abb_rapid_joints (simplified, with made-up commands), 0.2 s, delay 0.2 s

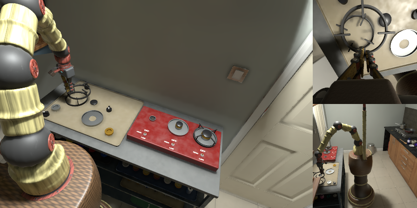R joints -29 22 34 84 1 38 45, 555 291 136, 1 1 -100, -29 -96 -1, 4. Torso joints 304. Base. Camera -166 -377 912, 72 11 -68, 28 -95 14
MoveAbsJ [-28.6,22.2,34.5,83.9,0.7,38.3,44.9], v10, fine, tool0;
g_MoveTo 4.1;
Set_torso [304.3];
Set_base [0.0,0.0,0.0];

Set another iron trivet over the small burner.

MoveAbsJ [-19.3,15.7,36.3,90.7,0.1,36.4,39.2], v300, fine, tool0;
g_MoveTo 0.0;
